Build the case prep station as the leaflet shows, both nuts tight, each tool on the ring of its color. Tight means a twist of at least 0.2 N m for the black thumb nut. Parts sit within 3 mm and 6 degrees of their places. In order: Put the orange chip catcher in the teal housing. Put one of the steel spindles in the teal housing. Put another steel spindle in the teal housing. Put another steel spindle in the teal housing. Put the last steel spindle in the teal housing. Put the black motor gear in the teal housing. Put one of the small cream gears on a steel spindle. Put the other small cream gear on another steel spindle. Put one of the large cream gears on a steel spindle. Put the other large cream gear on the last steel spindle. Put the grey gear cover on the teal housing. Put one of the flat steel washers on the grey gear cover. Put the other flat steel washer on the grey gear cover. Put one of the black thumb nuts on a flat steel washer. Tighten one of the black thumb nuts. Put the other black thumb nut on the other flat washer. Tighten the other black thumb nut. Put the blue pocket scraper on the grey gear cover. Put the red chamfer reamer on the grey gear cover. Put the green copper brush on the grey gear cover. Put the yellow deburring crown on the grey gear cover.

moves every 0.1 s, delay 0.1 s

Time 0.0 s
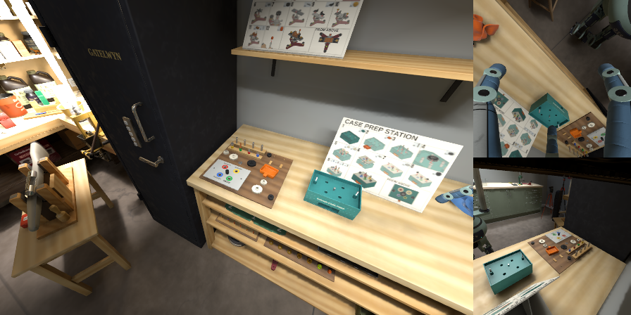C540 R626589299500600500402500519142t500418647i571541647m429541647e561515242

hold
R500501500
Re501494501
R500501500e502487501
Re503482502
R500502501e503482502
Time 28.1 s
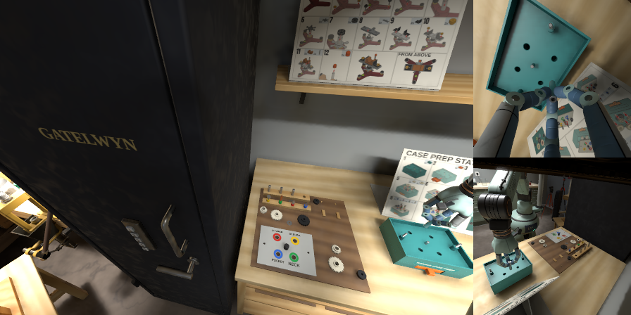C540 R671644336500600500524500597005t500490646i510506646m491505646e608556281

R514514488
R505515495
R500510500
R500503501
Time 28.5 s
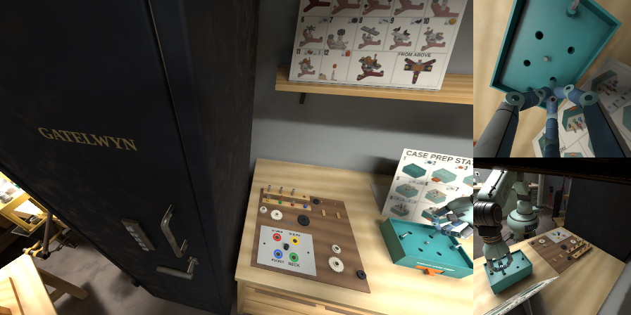C540 R677650331500600500524500597005t500490646i510506646m491505646e612560279

hold
hold
R499500499501500501500
R498501499502500501500
R499502499502500501500
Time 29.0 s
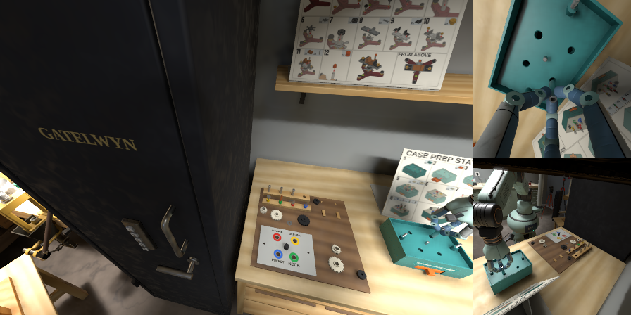C540 R677651331500600501524499597005t500490646i510506646m491505646e612560279

R499503499
R500504500
R500504500
R500504500
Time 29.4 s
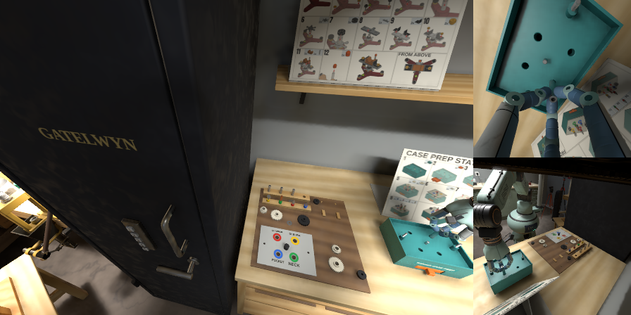C540 R676652331499600502524498597005t500490646i510506646m491505646e613560279

R500504500t500511494i484491489m516493491
R500505500
R500507500
R500509500
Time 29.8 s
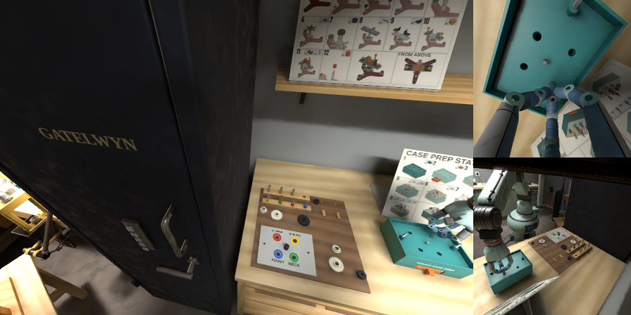C540 R676654331499600502524498597005t500490646i510506646m490506646e613560279

R500509500
R500505500
hold
R500501500
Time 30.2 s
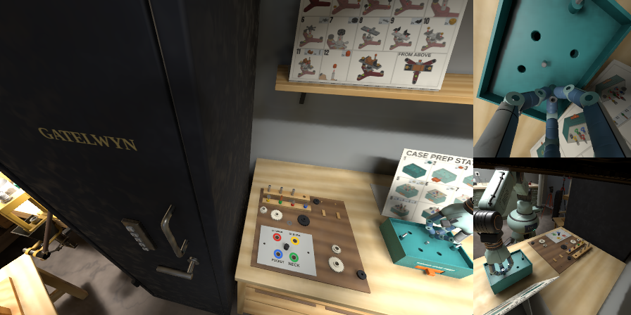C540 R676657331499600502524498597005t500490646i510506646m490506646e614562280

hold
Rt500509496i488493493m512495494
Rt500503499i496498498m504498498
Rt500499500i501500500m499500500
Rt500497500i503501500m497502500
Rt500495500i504502500m496503500
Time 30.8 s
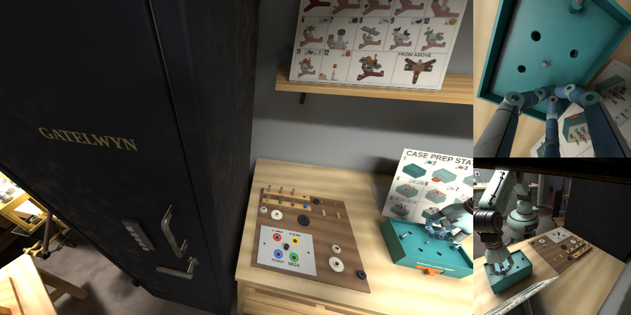C540 R676657331499600502524498597008t500489646i512507646m489506646e614562280

Rt500492500i506503500m494504500
Rt500494500i504503500m495503500
Ri502501500m497501500
R500498500
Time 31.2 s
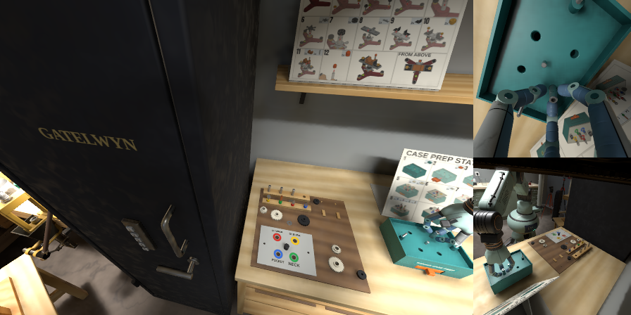C540 R676657331499600502524498597022t500481646i517509646m484510646e614562280

R500492500
R499485501
R493482504
R485483507
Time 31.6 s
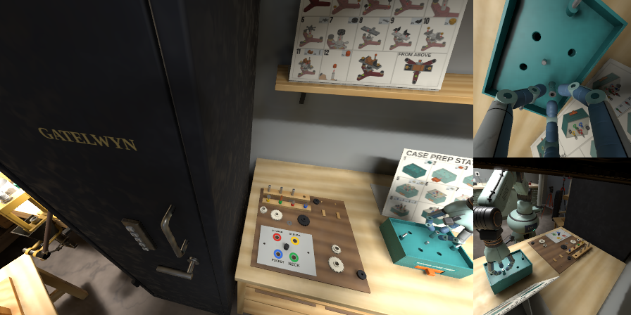C540 R675652332499600502524498597022t500481646i517509646m483509646e612559279

R476487511
R470492514
R466495517
R463496519
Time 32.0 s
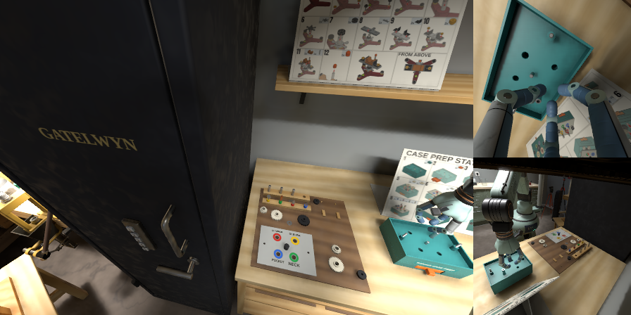C540 R663648338499600502524498597022t500481646i517509646m483509646e605552281

R459497521499500500500
R455499522
R453500523
R454500522
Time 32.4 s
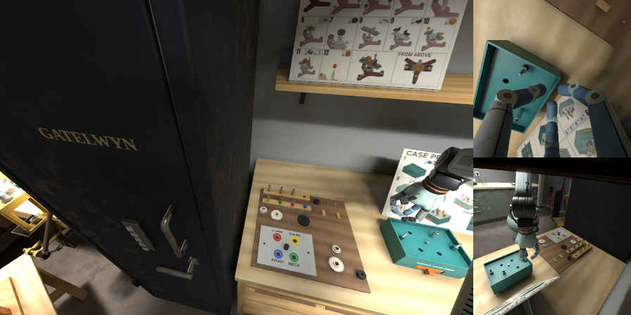C540 R644647347500600501524499597022t500481646i517509646m483509646e595547284

R455501522
R454501523
R454501524
R454501523500500500500
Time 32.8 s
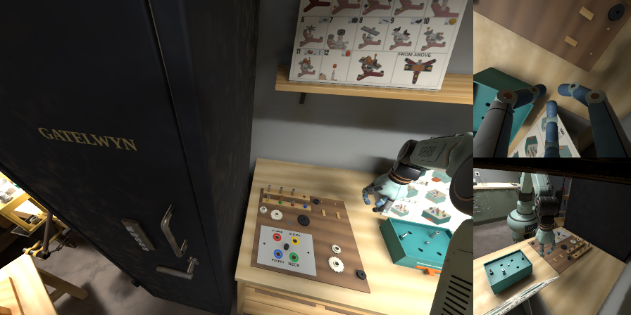C540 R626647355500600501524499597022t500481646i517509646m483509646e587545287

R454501522
R454501523
R454501523
R454502523
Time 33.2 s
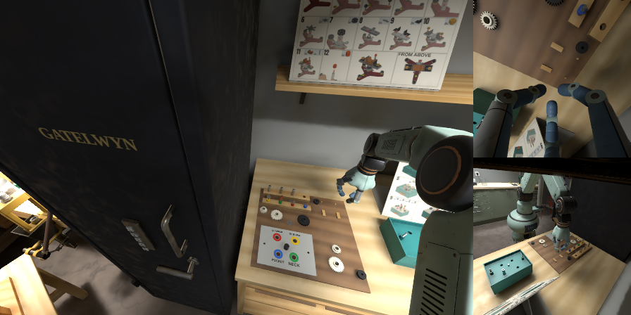C540 R606648365500600501524499597022t500481646i517509646m483509646e578545292

R454502523499500500500
R455502523
R455503522
R457504521
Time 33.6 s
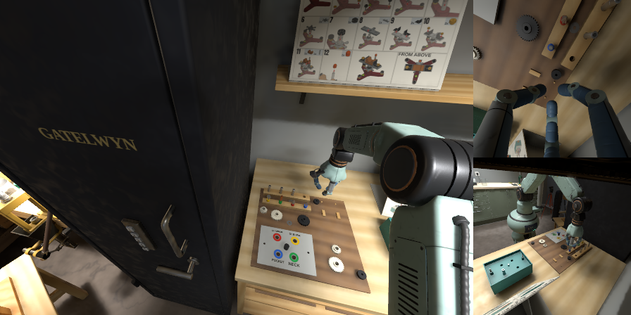C540 R586648374500600500524500597022t500481646i517509646m483509646e569548297

R462505519
R467506517
R470509516
R472513514
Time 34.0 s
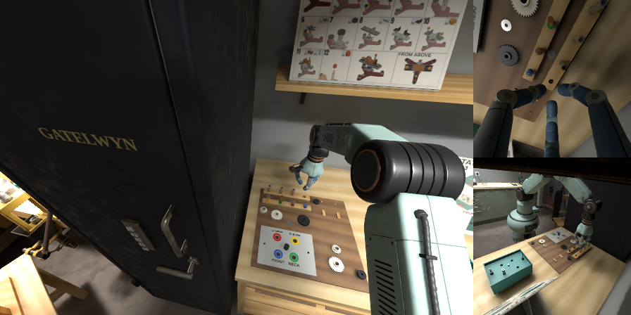C540 R570651382500600500524500597022t500481646i517509646m483509646e562553302

R482516509
R493516503
R500510500
hold
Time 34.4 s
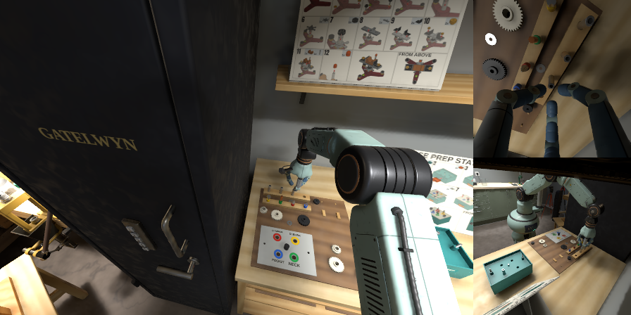C540 R563657385500600500524500597022t500481646i517509646m483509646e558558306

R500500500
hold
R500501500t500499500i501501500m499501500
R499507499
R498513498
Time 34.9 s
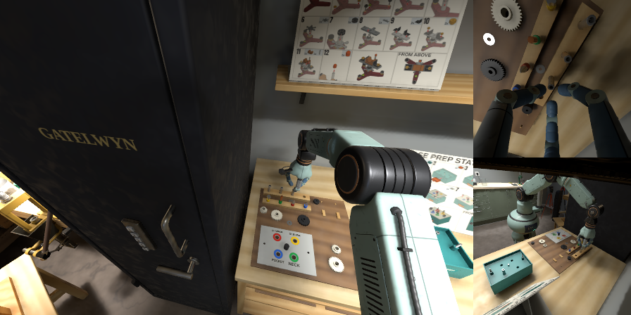C540 R563659385500600500524500597023t500481646i517510646m483510646e558559306

R498516499
R499514500
R500509500
hold
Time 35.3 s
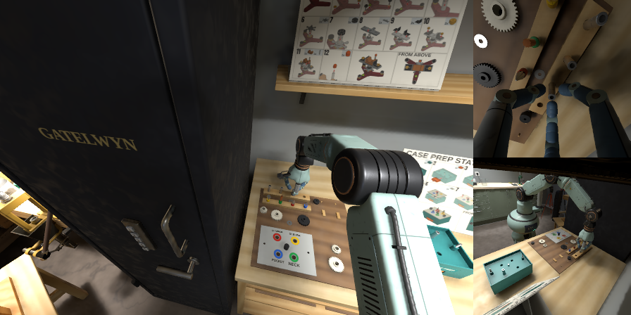C540 R562664385500600500524500597024t500480646i518510646m483510646e558561307

hold
hold
Rt500504500i497498500m504498500
hold
Rt500504500
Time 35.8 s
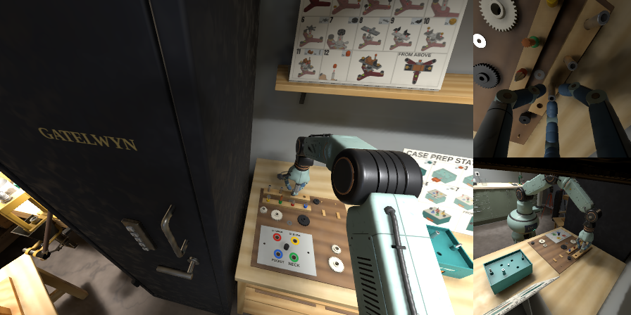C540 R562664385500600500524500597021t500482646i517509646m484509646e558561308

Rt500504500i497498500m504498500
Rt500504500i497498500m504498500
Rt500504500i497498500m504498500
Rt500505500i496498500m504497500
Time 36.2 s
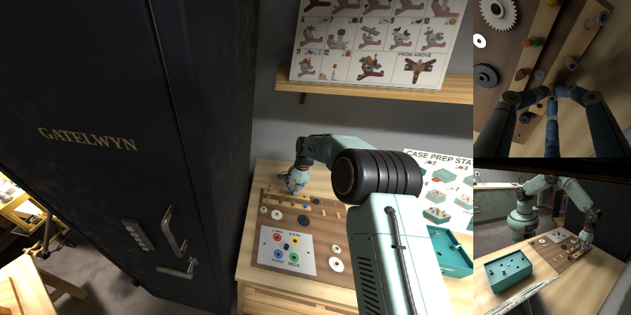C540 R562664385500600500524500597012t500487646i513507646m488507646e558561308

Rm504497500
Rt500501500i499500500m501499500
Rt500505497i494497496m507496495
Rt500510494i488493492m513493491
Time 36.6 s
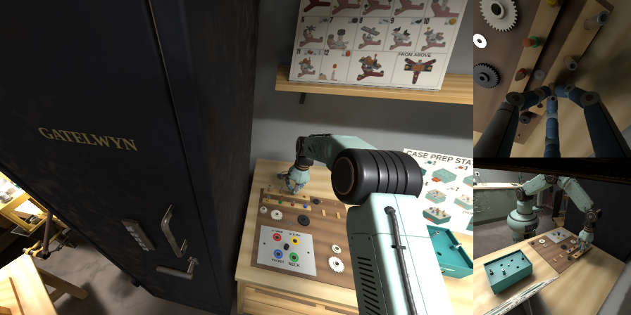C540 R562664385500600500524500597009t500489647i512507647m490506647e558561308

Rt500513493i484491490m516491489
R500496500
R500490500t500511494
R501485500m515492491
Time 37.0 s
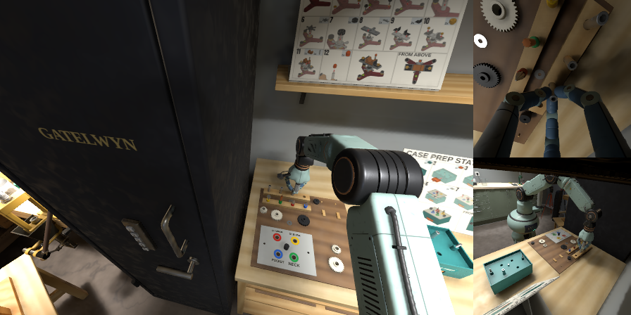C540 R562663385500600500524500597005t500490646i511506646m491505646e558561307

R502482499
R509479496
R520476492
R532478487
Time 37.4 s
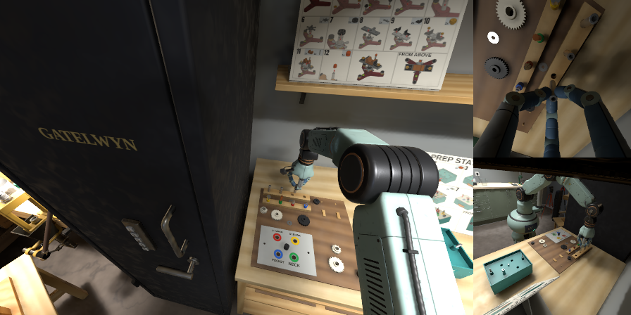C540 R567653383500600500524500597005t500490646i511507646m491505646e560555304

R541482483
R547487481i485490491m515494491
R549491481499500500500
R550494480
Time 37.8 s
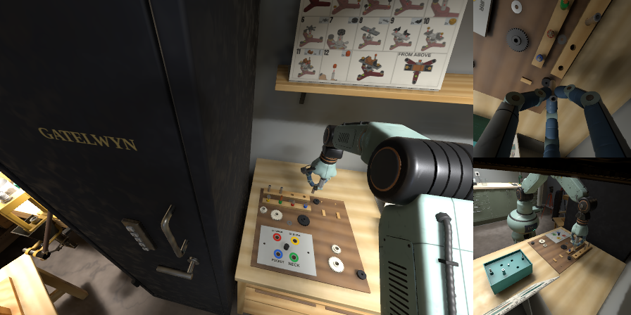C540 R584648377500600500524500597005t500490646i511506646m491505646e566550299

R550496479
R550497478
R548497477
R547497475
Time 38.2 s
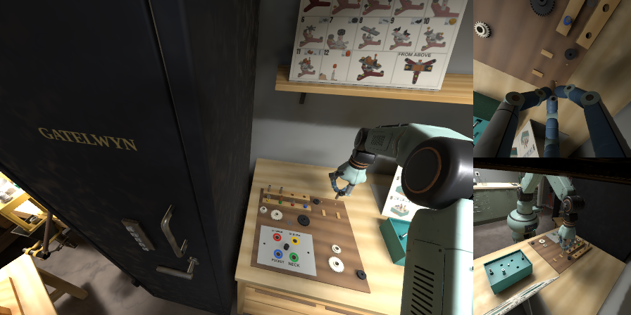C540 R605646368500600500524500597005t500490646i511506646m491505645e576548295

R546497473
R546497471
R545496470
R543497469
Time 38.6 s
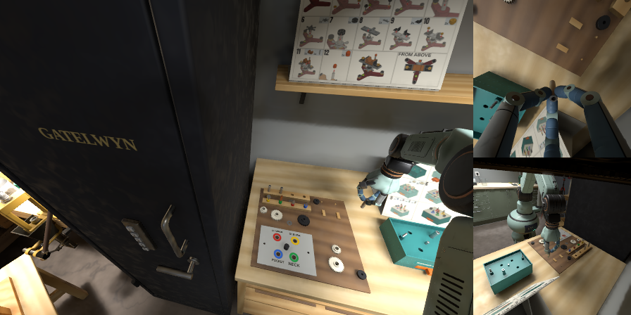C540 R626645356500600500524500597005t500490646i511506646m491505645e585546289

R542497467
R541497465
R540497464i485490490m515495492
R540497464
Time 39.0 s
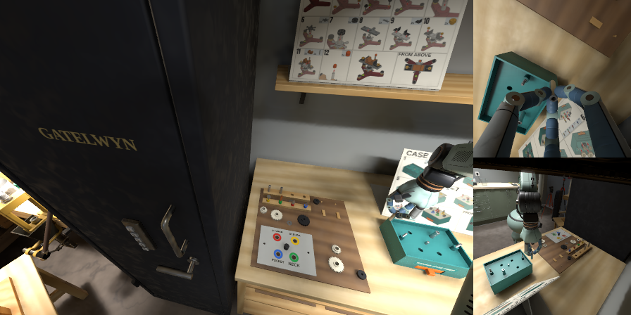C540 R644643342500600500524500597005t500490646i511506646m491505645e593544282

R539498463
R537500465
R532502469
R528505473
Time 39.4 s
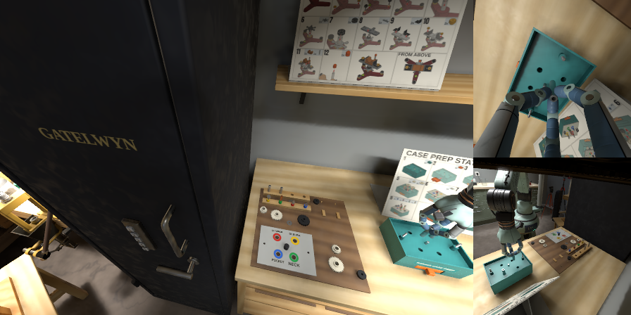C540 R663643325500600500524500597005t500490646i512505646m492506646e602544274

R525509475
R519513482i483492490m514492492
R510516491t500509495i485494491m511493493
R503514497t501507496i487496493m508494495
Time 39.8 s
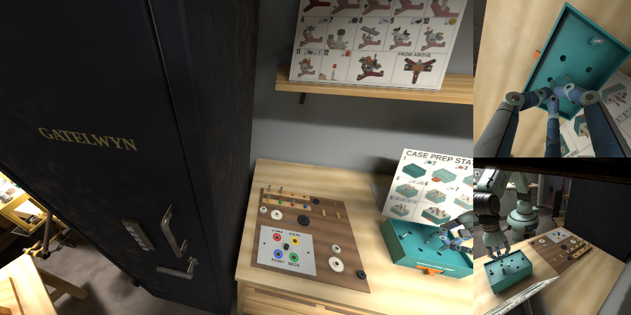C540 R671648318500600500524500597006t500491646i512505646m492507646e607546272

hold
hold
hold
R501500499502500499500
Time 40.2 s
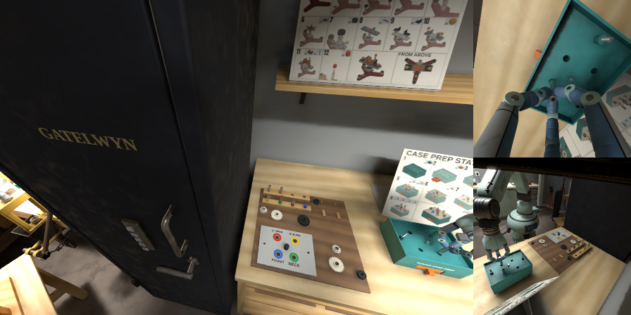C540 R671650317500600500524500597006t500490646i511506646m491506646e608548272

R502501498503500498500
R501502498503500499500
R500503500i489493494m511496495
R500504501
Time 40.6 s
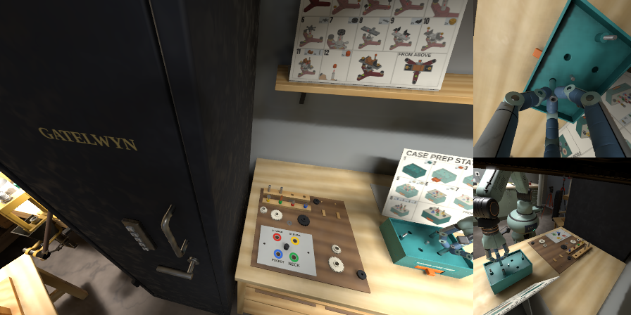C540 R672651317501600503524496597006t500490646i511507646m491506646e608547271

R500504501
R500504500i488493493m511495493
R500504500
R500505500
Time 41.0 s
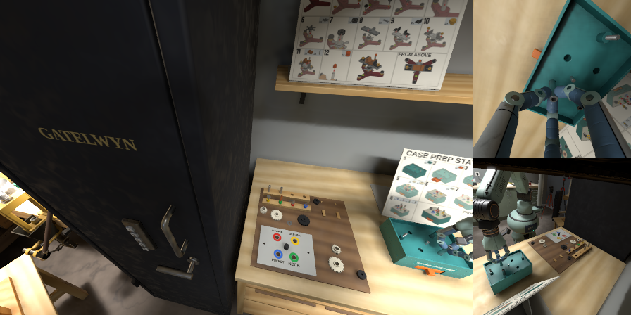C540 R672653317501600503524496597006t500490646i511506646m491506646e608547271

R500507500
R500508500
R500509500t501508496i487493492m511495494
R499506500t501508496
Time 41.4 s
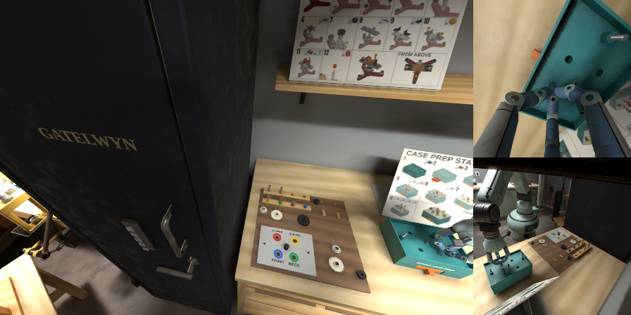C540 R672656317501600503524496597006t500490646i511506646m491506646e609549272

Rt501508496m512495494
Rt501509495i486492491m513494493
Rt501509495
Rt501507497i489494494m510495495
Rt500502499i496498498m504498498
Rt500499500i501501500m499501500
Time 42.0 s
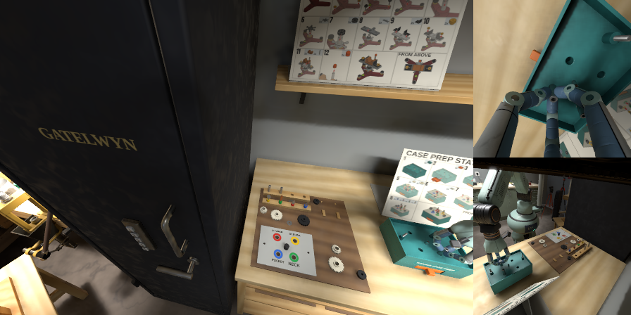C540 R671657317501600503524496597006t500490646i511506645m491506646e609549272

Rt500497500i503502500m497502500
Rt500495500i504502500m496503500
Rt500492500i506503500m494503500
Ri503502501
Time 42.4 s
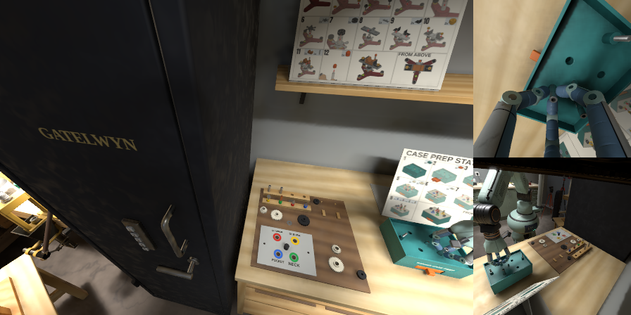C540 R671657317501600503524496597014t500486646i514508646m488508646e609549272

hold
R501499500
R501492500
R499485501
